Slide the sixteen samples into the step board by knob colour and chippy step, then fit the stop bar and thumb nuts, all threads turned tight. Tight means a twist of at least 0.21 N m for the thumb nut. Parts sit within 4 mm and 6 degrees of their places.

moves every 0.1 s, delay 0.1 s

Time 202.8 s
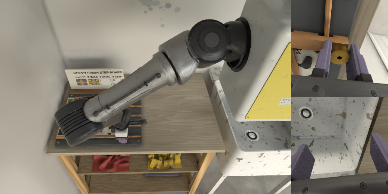C547 R639683409487599498404487474094e688662344 L473722383500600500490500401027e455614333

L500500500501552500500
L500500500500553500500
L500500500500553500500
L500500500500552500500
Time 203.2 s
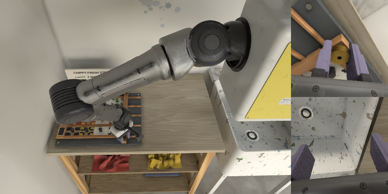C547 R640683409487599498404487474094e688662344 L473722383500600500422500438027e449608344

L500500500500552500500
L500500500500552500500
L500500500500552500500
L500500500500553500500
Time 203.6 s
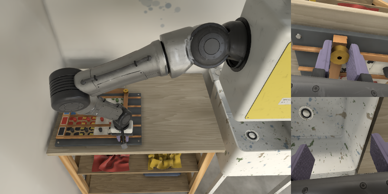C547 R640683409487599498404487474094e688662344 L473722383500600500401500512027e447605351

L500500500500553500500
L500500500500552500500
L499500500500552500500
L499500500500553500500
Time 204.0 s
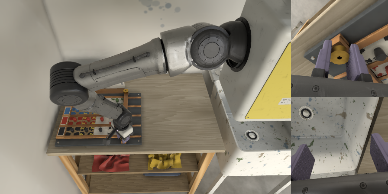C547 R640683409487599498404487474094e688662344 L473722383500600500439500580027e446604355

L499500500500553500500
L499500500500552500500
L499500500500552500500
L499500500500553500500
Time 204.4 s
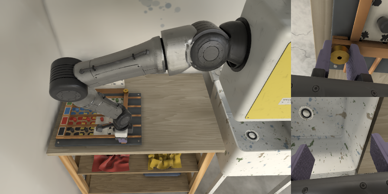C547 R640683409487599498404487474094e688662344 L473722383500600500514500599027e446603358

L499500500500553500500
L499500500500552500500
L499499500500552500500
L499499500500552500500
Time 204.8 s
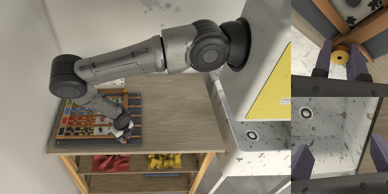C547 R640683409487599498404487474094e688662344 L473722383500600500581500559027e445602360

L499499500500553500500
L499499500500547500510
L499499500500530500507
L500499500500513500500
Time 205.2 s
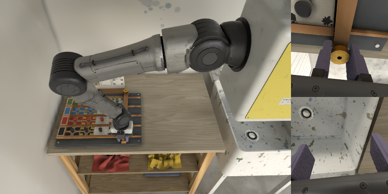C547 R640683409487599498404487474094e688662344 L473722383500600500599500487027e445602362

L500499500500500500500
L500499500500485500500
L500500500500465500500
L500501500500450500500
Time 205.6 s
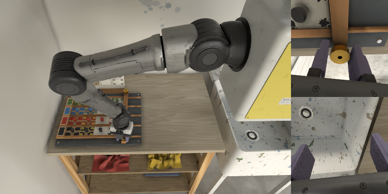C547 R639683409487599498404487474094e688662344 L473722383500600500599500485034e445602362

L500501500500445500500
L500500500500445500500
L501500500500445500500
L501500500500445500500
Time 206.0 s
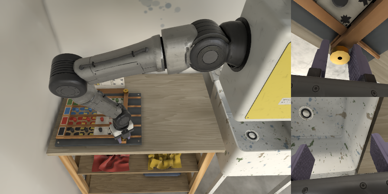C547 R640683409487599498404487474094e688662344 L473722383500600500580500560034e445602360

L500500500500445500500
L499500500500445500500
L500500500500445500500
L500500500500445500500
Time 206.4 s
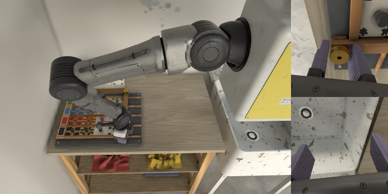C547 R640683409487599498404487474094e688662344 L473722383500600500510500600034e445603358

L500500500500445500500
L500500500500445500500
L500500500500444500500
L500500500500445500500
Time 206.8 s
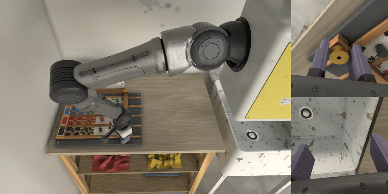C547 R640683409487599498404487474094e688662344 L473722383500600500433500574034e446604355

L500500500500445500500
L500500500500445500500
L500500500500445500500e504506484
L500500500500452500484
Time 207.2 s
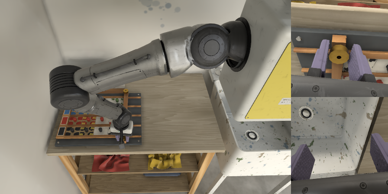C547 R640683409487599498404487474094e688662344 L473722384500600500400500500034e447605351

L500500499500469500500
L500500500500484500500
L500500501
hold
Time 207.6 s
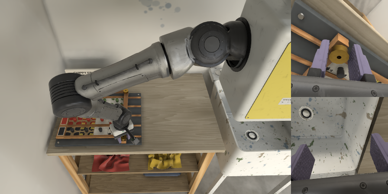C547 R640683409487599498404487474094e688662344 L473722383500600500413500451031e448607346

hold
hold
hold
L500500500500505500500
L500500500500513500500
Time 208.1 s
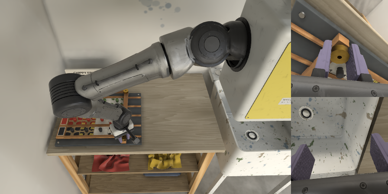C547 R640683409487599498404487474094e688662344 L473722384500600500413500451027e448607346

L500500500500530500500
L500500500500546500500
L500500500500553500500
L500500500500555500500
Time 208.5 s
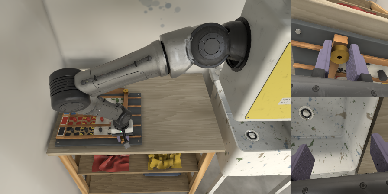C547 R640683409487599498404487474094e688662344 L473722384500600500400500501027e447606350

L500500500500555500500
L499500500500555500500
L499500500500555500500
L499500500500555500500
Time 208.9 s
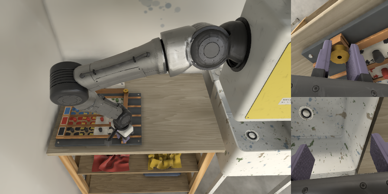C547 R640683409487599498404487474094e688662344 L473722384500600500433500575027e446604355

L499500500500555500500
L499500500500555500500
L499500500500556500500
L499500500500556500500
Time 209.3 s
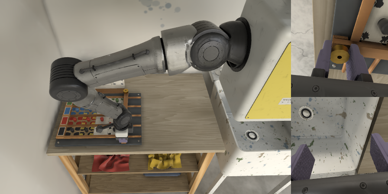C547 R640683409487599498404487474094e688662344 L473722383500600500511500599027e446603358

L499500500500555500500
L499500501500555500500
L499500501500555500500
L499500501500555500500
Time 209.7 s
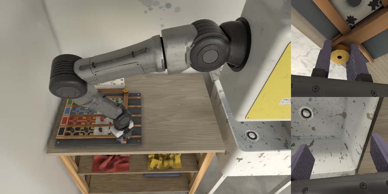C547 R640683409487599498404487474094e688662344 L473722383500600500581500559027e445602360

L499500501500555500500
L499500501500552500510
L499500501500537500507
L500500501500519500500
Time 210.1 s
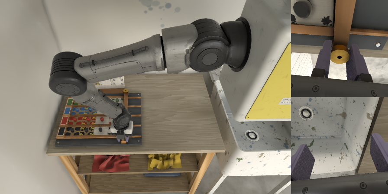C547 R640683409487599498404487474094e688662344 L473722383500600500599500485027e445602362

L500500501500503500500
L501500500500490500500
L500500499500471500500
L500500499500454500500
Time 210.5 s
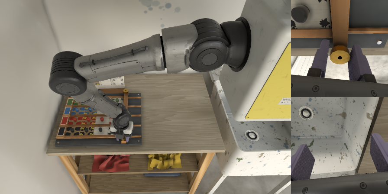C547 R640683409487599498404487474094e688662344 L473722384500600500599500487034e445602363

L500500500500446500500
L501500501500445499500
L501500501500445499500
L500500500500446500500
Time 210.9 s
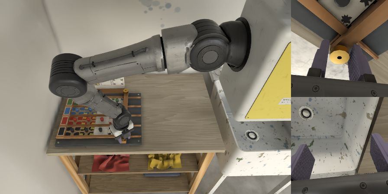C547 R640683409487599498404487474094e688662344 L473722384500600500578500563034e445602361

L500500499500446500500
L500500500500445500500
L500500500499445500500
L500500500499445500500
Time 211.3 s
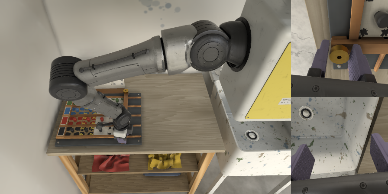C547 R640683409487599498404487474094e688662344 L473722384500600500507500600034e445603359

L500500500500446500500
L500500500500446500500
L500500500500446500500
L500500500500446500500
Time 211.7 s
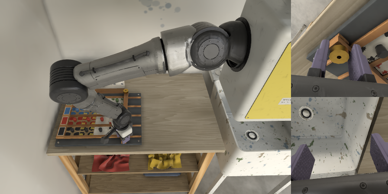C547 R640683409487599498404487474094e688662344 L473722384500600500432500573034e446604356

L500500500500445500500
L500500500500445500500
L500500500500445500500e504507485
L500500500500446500500
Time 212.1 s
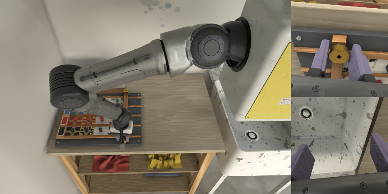C547 R640683409487599498404487474094e688662344 L473722384500600500400500499034e446605352

L500500499500446500500
L500500500500446500500
L500500500500446500500
L500500500500449500484
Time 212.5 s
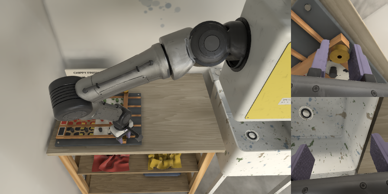C547 R640683409487599498404487474094e688662344 L473722383500600500433500426034e449608344

L500500500500463500500
L500500500500481500500
L500500500500497500500
L500500500500511500500
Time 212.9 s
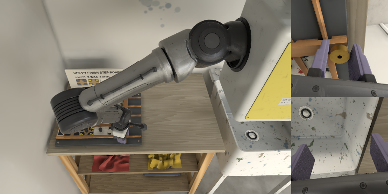C547 R640683409487599498404487474094e688662344 L473722383500600500472500404031e452611337

L500500500500530500500
L500500500500546500500
L500500500500553500500
L500500500500554500500
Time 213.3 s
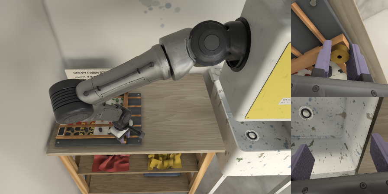C547 R639683409487599498404487474094e688662344 L473722383500600500429500430028e449609343

L500500500500555500500
L500500500500554500500
L500500500500554500500
L500500500500555500500
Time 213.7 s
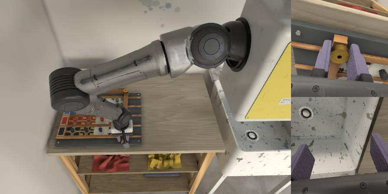C547 R640683409487599498404487474094e688662344 L473722383500600500400500504028e447606350

L500500500500555500500
L499500500500554500500
L499500500500554500500
L499500500500555500500
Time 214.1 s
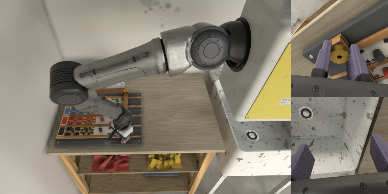C547 R640683409487599498404487474094e688662344 L473722383500600500435500576028e446604355

L499500500500555500500
L499500500500555500500
L499500500500554500500
L499500500500554500500
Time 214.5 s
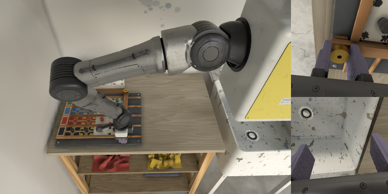C547 R640683409487599498404487474094e688662344 L473722383500600500513500599028e445603358

L499500500500555500500
L499500500500555500500
L499500500500555500500
L499500500500554500500
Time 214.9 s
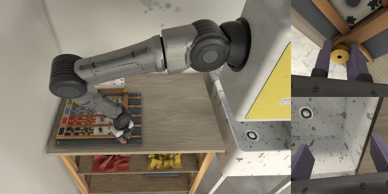C547 R640683409487599498404487474094e688662344 L473722383500600500582500558028e445602360

L499500501500554500500
L499500501500552500510
L500500501500537500506
L500500500500519500500
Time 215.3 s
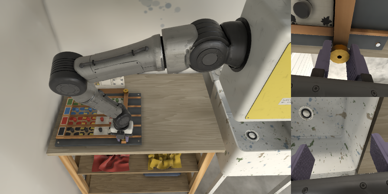C547 R640683409487599498404487474094e688662344 L473722383500600500599500485028e445602362

L500500500500508499500
hold
hold
L500500501
hold
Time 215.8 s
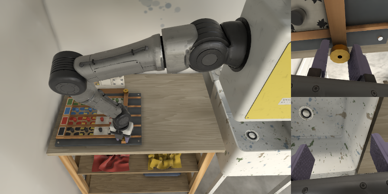C547 R640683409487599498404487474094e688662344 L473722383500600500596500473034e445602363

hold
hold
L500500500500495500500
L500500500500487500500
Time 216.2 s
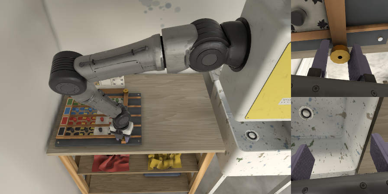C547 R640683409487599498404487474094e688662344 L473722384500600500597500474034e445602363

L500500500500470500500
L500500499500454500500
L500500499500447500500
L501500500500446500500
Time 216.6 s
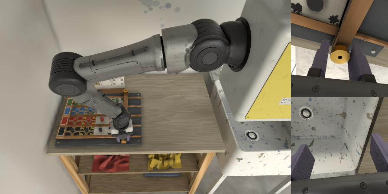C547 R640683409487599498404487474094e688662344 L473722383500600500597499526034e445602362

L501500500500446500500
L500500500499445500500
L500500500499445500500
L500500500500446500500
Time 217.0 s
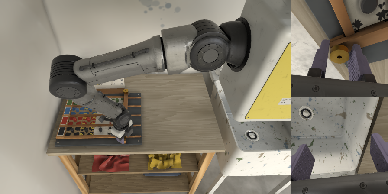C547 R640683409487599498404487474094e688662344 L473722383500600500546500589034e445602360

L500500500500446500500
L500500500500445500500
L499500500500446501500
L500500500500446500500
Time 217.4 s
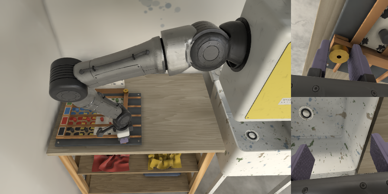C547 R640683409487599498404487474094e688662344 L473722384500600500466500594034e446603357

L500500500500445500500
L500500500500445500500
L500500500500446500500
L500500500500446500500
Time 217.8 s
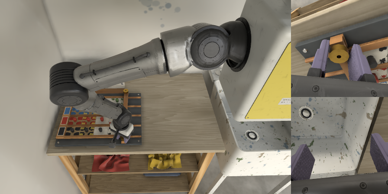C547 R640683409487599498404487474094e688662344 L473722384500600500408500539034e446604354

L500500500500446500500
L500500500500445500500
L500500500500445500500e505507483
L500500500500446500500
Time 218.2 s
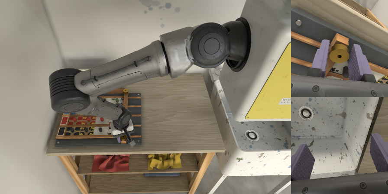C547 R640683409487599498404487474094e688662344 L473722384500600500409500459034e447606350

L500500499500446500500
L500500500500449500484
L500500500500464500500
L500501500500481500500
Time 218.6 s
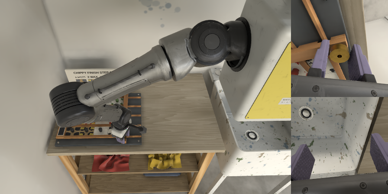C547 R640683409487599498404487474094e688662344 L473722383500600500463500407034e450610341

L500500500500497500500
L500500500500510500500
L500500500500530500500
L500500500500546500500
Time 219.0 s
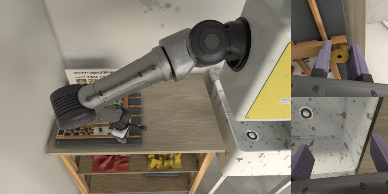C547 R640683409487599498404487474094e688662344 L473722383500600500461500408028e451610339

L500500500500553500500
L500500500500555500500
L500500500500555500500
L500500500500554500500
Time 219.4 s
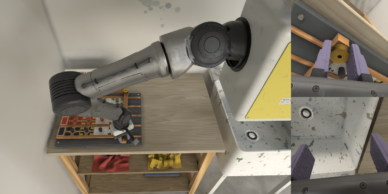C547 R640683409487599498404487474094e688662344 L473722384500600500407500464028e448607348

L500500500500555500500
L500500500500555500500
L500500500500554500500
L499500500500554500500
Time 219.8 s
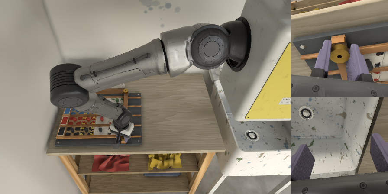C547 R640683409487599498404487474094e688662344 L473722384500600500410500544028e446605353

L499500500500555500500
L499500500500555500500
L499500500500554500500
L499500500500554500500
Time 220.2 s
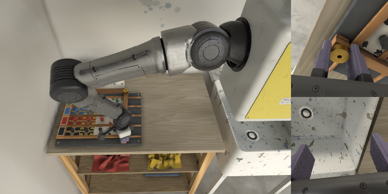C547 R640683409487599498404487474094e688662344 L473722383500600500472500596028e446603357

L499500500500554500500
L499499500500555500500
L499499500500555500500
L499499501500555500500
